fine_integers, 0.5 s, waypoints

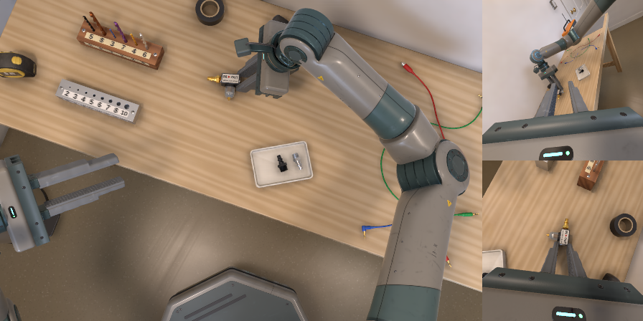R 659 -336 881, 18 32 -93, 87 -50 0, 21. L 552 -51 1097, -3 -93 -37, -82 24 -52, 30. Camera 385 -187 1836, 13 -7 -99, -44 -90 1
65863,-33625,88064,-25188,-14624,-4829,2129,55202,-5119,109728,10105,-19858,13193,2954

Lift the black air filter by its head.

59701,-31335,95388,-22653,-14028,-7087,0,57231,-13719,105526,5265,-22313,12519,2954
